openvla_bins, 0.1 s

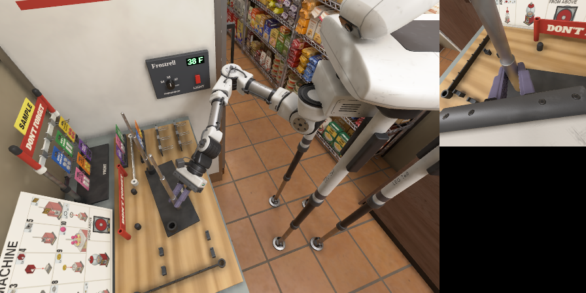R -156 192 709, -54 84 -2, -77 -49 41, 19. Base. Camera 1683, -1 -63 -78

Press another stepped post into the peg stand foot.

125 134 123 128 128 128 0 128 128 128
